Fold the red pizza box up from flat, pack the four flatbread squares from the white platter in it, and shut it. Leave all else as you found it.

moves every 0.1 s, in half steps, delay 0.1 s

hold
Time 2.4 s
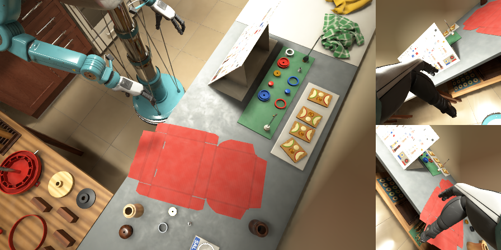C568 R434697358500600500596500471096t515488623i521606624m504606625e346619378 L462692442500600500404500529096t515512623i521394624m504394625e420642521

Le514500504
Le535500508
Le549500509
Le545498507
hold
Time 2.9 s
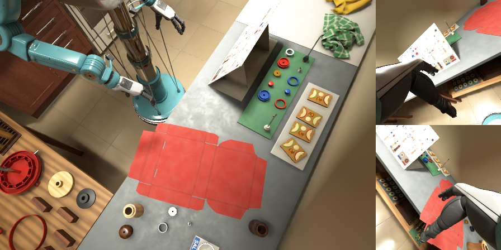C568 R434697358500600500596500471096t515488623i521606624m504606625e346619378 L462692442500600500404500529096t515512623i521394624m504394625e428642523

hold
hold
B499498499
B498491497
B496482494
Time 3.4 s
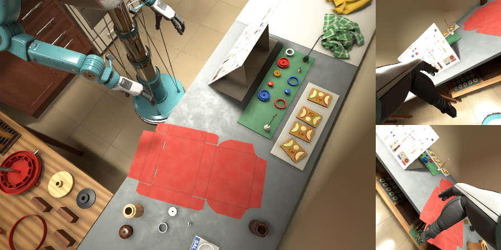C568 R433697358500600500596500471096t515488623i521606624m504606625e345619377 L462692441500600500404500529096t515512623i521394624m504394625e428642521

B494473491
B491465489
B489458487
B488452484
B487446482
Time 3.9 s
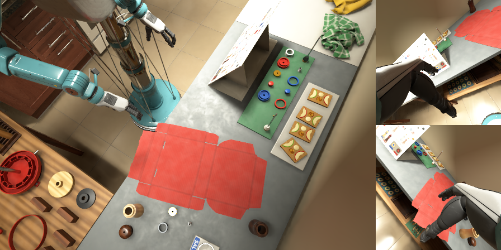C568 R416697338500600500594500466096t515488623i521606624m504606625e329619362 L449692420500600500406500534096t515512623i521394624m504394625e420642502

B485441481
B484438479
B484436478
B483434478
B483434479
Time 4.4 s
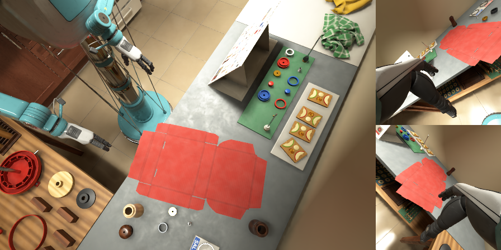C568 R386697306500600500591500459096t515488623i521606624m504606625e301619337 L425692385500600500409500541096t515512623i521394624m504394625e403642470

B483436479
B484438479
B485441480
B487446482
B488452484
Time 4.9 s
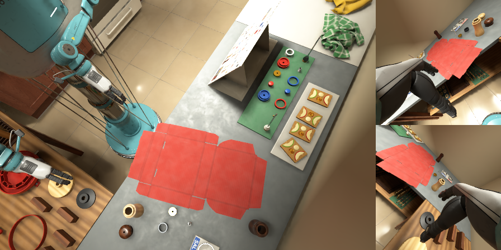C568 R354697278500600500588500452096t515488623i521606624m504606625e272619316 L399692354500600500412500548096t515512623i521394624m504394625e383642440

B489458486
B491465489
B494472491
B496481494
B497490496
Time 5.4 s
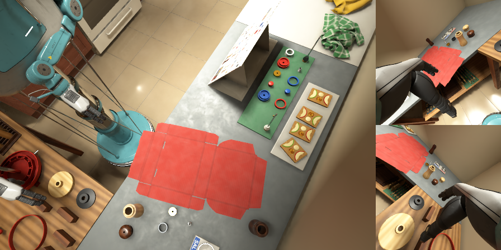C568 R336697264500600500586500448096t515488623i521606624m504606625e256619305 L384692338500600500414500552096t515512623i521394624m504394625e372642425

hold
hold
hold
hold
hold
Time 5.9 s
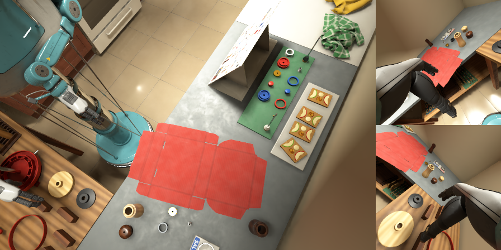C568 R335697264500600500585500448096t515488623i521606624m504606625e255619305 L384692338500600500415500552096t515512623i521394624m504394625e372642424

hold
hold
hold
hold
hold
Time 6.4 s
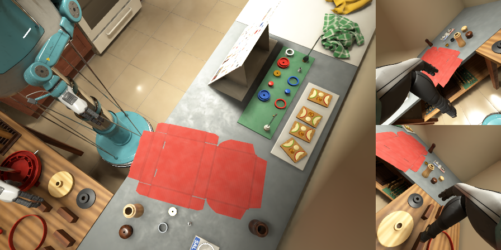C568 R335697264500600500585500448096t515488623i521606624m504606625e255619305 L384692338500600500415500552096t515512623i521394624m504394625e372642424

hold
Lt500503499i500496498m500499499
Lt499510495i500488494m500492496
Lt499517490i500479487m500484490
Lt501520486i500480486m500483488
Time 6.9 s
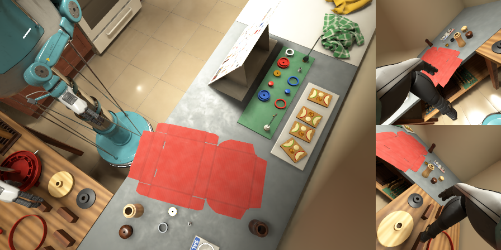C568 R335697264500600500585500448096t515488623i521606624m504606625e255619305 L384692338500600500415500552096t514521619i521387621m504387621e372642424

Lt502515488i500484486m500484487
Lt501509492m500490492
Lt498504496m500494495
Li500498498
Lt500500499
